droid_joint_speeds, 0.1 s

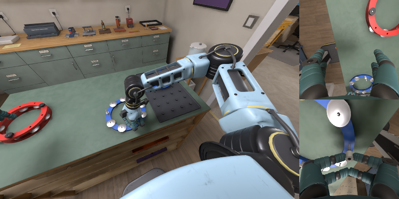R joints 101 40 -107 120 -81 66 59, 369 -56 43, -7 21 -97, -95 -30 0, 9, tips 19 -12 108, 19 13 109, -19 5 107, -19 -6 107. L joints 125 70 -107 104 -75 102 22, 437 343 199, 0 0 -100, 98 -21 0, 112, tips 19 66 131, 19 -66 131, -19 -66 131, -19 66 131. Torso joints 680. Base. Head -26 49. Camera 123 -34 497, 59 -29 -76, -44 -90 0

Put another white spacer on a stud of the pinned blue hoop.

[-0.17, -0.04, -0.14, -0.06, -0.22, -0.16, -0.01, 1.00, 0.000, 0.000, 0.000, 0.000, 0.000, 0.000, 0.000, 0.000, 0.000, 0.000, 0.000, 0.000, 0.00, 0.00, 0.00, 0.00, 0.00, 0.00, 0.00, 0.00, 0.000, 0.000, 0.000, 0.000, 0.000, 0.000, 0.000, 0.000, 0.000, 0.000, 0.000, 0.000, 0.000, 0.000, 0.000, 0.00, 0.00, 0.00]
